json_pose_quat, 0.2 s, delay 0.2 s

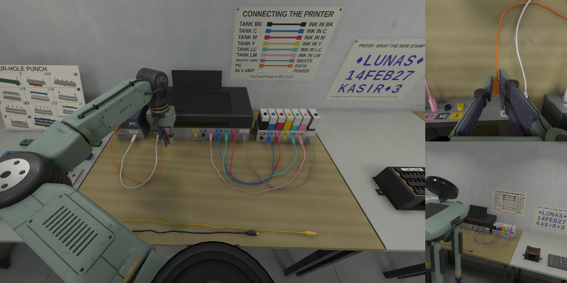R 721 175 90, -1 -1 -100, 9 100 -1, 12. Base. Head 0 45. Camera 237 0 570, 71 0 -71, 0 -100 0
{"arm": {"position": [0.721, 0.175, 0.090], "rotation": [0.004, -0.043, -0.999, 0.005], "gripper": 0.012}, "base": [0.000, 0.000, 0.000], "head": [0.000, 0.787]}

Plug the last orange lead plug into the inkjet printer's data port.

{"arm": {"position": [0.761, 0.199, 0.056], "rotation": [-0.001, -0.010, -1.000, -0.001], "gripper": 0.000}}
